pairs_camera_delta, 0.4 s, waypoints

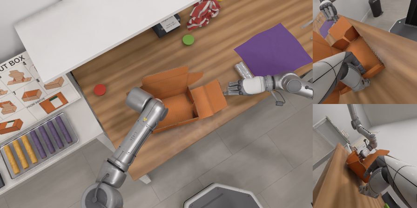R 308 -45 1153, -60 12 79, -80 4 -60, 16, tips 15 29 134, 16 75 136, 7 47 80, -11 43 72. L -34 54 1146, -37 34 87, -89 15 -44, 0, tips 16 -38 134, 18 -59 134, 7 -48 68, -11 -46 61. Base. Camera 1136, -3 -32 -95

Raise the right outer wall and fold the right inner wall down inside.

R: position x=-20 y=-3 z=-25 rotation rx=-1.3 ry=-3.8 rz=+1.3 grip=-1 thumb thumb_x=+0 thumb_y=-1 thumb_z=+0 index index_x=+0 index_y=-1 index_z=+0 middle middle_x=+0 middle_y=+0 middle_z=-1 ring ring_x=+0 ring_y=+0 ring_z=+0 | L: position x=-1 y=+1 z=+2 rotation rx=-0.8 ry=-2.0 rz=+0.6 thumb thumb_x=-2 thumb_y=-29 thumb_z=-11 index index_x=+7 index_y=+35 index_z=-21 middle middle_x=+0 middle_y=+0 middle_z=+0 ring ring_x=+0 ring_y=+0 ring_z=+0 | base forward=+0 left=+0 turn_left=+0.0
